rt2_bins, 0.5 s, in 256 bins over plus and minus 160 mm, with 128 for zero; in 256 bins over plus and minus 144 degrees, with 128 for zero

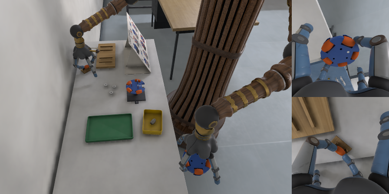R 549 -723 32, 0 0 -100, 96 -29 0, 31, tips 0 -28 162, 139 0 163, 0 23 162, -139 0 163. L 820 243 147, 5 11 -99, -92 39 0, 115, tips 0 68 179, 115 0 177, -2 -67 178, -116 0 177. Base. Camera 1271 257 991, -56 -36 -75, -55 83 2

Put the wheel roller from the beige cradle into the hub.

0 124 133 142 128 128 128 234 128 128 128 128 128 128 128 128 128 127 128 127 128 128 128 128 128 128 124 128 128 128 128 128 128 129 128 128 128 128 128 128 128 128
